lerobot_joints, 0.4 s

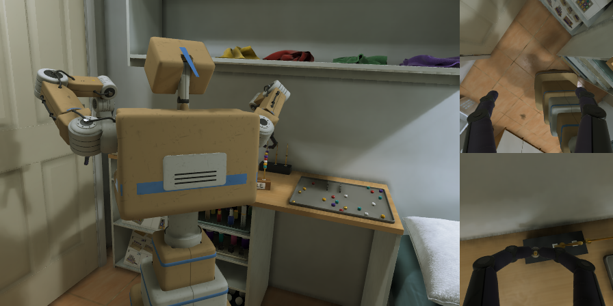R joints -47 139 19 68 -52 13 -102, 510 -624 124, 28 -39 -88, -82 -58 0, 9, tips 0 -14 130, 0 11 130. L joints 122 26 -105 98 -84 25 -110, 409 216 137, 0 0 -100, 0 -100 0, 126, tips 0 75 146, 0 -74 147. Torso joints 387. Base. Camera -936 276 521, 88 -41 -25, -41 -91 5
{"right_j1.pos": -47.5, "right_j2.pos": 138.5, "right_j3.pos": 19.4, "right_j4.pos": 67.9, "right_j5.pos": -52.2, "right_j6.pos": 13.1, "right_j7.pos": -101.7, "right_grip.pos": 7, "right_thumb_x.pos": 0.0, "right_thumb_y.pos": -14.0, "right_thumb_z.pos": 129.6, "right_index_x.pos": 0.0, "right_index_y.pos": 11.3, "right_index_z.pos": 130.3, "left_j1.pos": 122.0, "left_j2.pos": 25.6, "left_j3.pos": -105.3, "left_j4.pos": 98.0, "left_j5.pos": -84.0, "left_j6.pos": 24.8, "left_j7.pos": -109.7, "left_grip.pos": 100, "left_thumb_x.pos": 0.0, "left_thumb_y.pos": 74.6, "left_thumb_z.pos": 146.0, "left_index_x.pos": 0.0, "left_index_y.pos": -74.0, "left_index_z.pos": 146.6, "t1.pos": 387.3, "forward.pos": 0.0, "left.pos": 0.0, "turn_left.pos": 0.0}

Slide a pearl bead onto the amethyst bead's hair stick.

{"right_j1.pos": -48.6, "right_j2.pos": 138.0, "right_j3.pos": 19.5, "right_j4.pos": 68.7, "right_j5.pos": -51.0, "right_j6.pos": 11.8, "right_j7.pos": -100.8, "right_grip.pos": 0, "right_thumb_x.pos": 0.0, "right_thumb_y.pos": -9.5, "right_thumb_z.pos": 127.3, "right_index_x.pos": 0.0, "right_index_y.pos": 3.4, "right_index_z.pos": 126.2, "left_j1.pos": 122.0, "left_j2.pos": 25.6, "left_j3.pos": -105.3, "left_j4.pos": 98.0, "left_j5.pos": -84.0, "left_j6.pos": 24.8, "left_j7.pos": -109.7, "left_grip.pos": 100, "left_thumb_x.pos": 0.0, "left_thumb_y.pos": 74.6, "left_thumb_z.pos": 146.0, "left_index_x.pos": 0.0, "left_index_y.pos": -74.0, "left_index_z.pos": 146.6, "t1.pos": 387.3, "forward.pos": 0.2, "left.pos": 0.1, "turn_left.pos": 0.0}
